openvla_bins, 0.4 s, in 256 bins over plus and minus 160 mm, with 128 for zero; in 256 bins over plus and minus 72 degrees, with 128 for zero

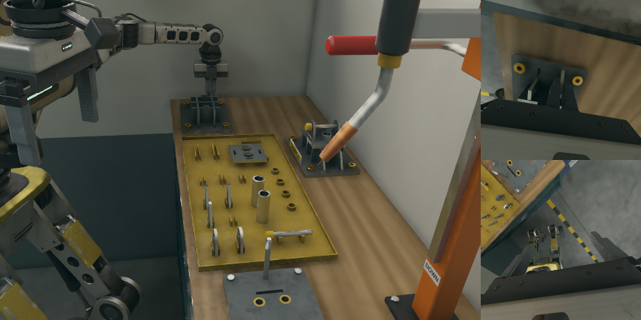R -215 -34 557, -4 86 50, -27 47 -84, 110. L -103 -222 1586, -5 86 50, 99 -3 14, 5. Base. Camera 653, 4 -87 -50

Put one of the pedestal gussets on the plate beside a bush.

128 128 128 128 128 128 255 130 129 129 128 128 128 0 128 128 128
